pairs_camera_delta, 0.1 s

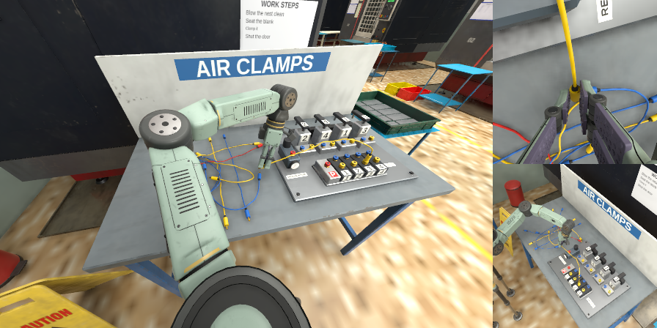R 70 -5 645, -18 84 50, -2 51 -86, 12. Base. Head -4 44. Camera 494, 0 -72 -69

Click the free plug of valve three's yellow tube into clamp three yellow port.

position x=+0 y=-6 z=-6 rotation rx=-0.1 ry=+0.0 rz=+0.1 grip=-12 | base forward=+0 left=+0 turn_left=+0.0
